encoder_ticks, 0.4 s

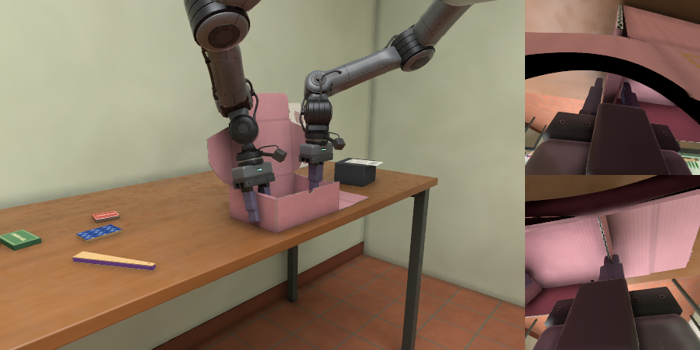R joints 49 26 -82 78 -68 -32 133, 430 -137 56, 1 0 -100, -1 -100 0, 2. L joints 57 12 -99 57 -70 -7 135, 410 100 30, -27 -1 -96, 0 -100 1, 36. Torso joints 575. Base. Camera -228 715 326, 70 -68 -22, -70 -72 0
2606,2348,1111,2938,1270,1679,3563,2,2701,2184,926,2697,1247,1965,3583,36,575,0,0,2048

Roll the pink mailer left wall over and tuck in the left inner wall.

2596,2344,1103,2924,1285,1677,3552,0,2699,2161,918,2633,1230,2002,3549,16,574,0,0,2048
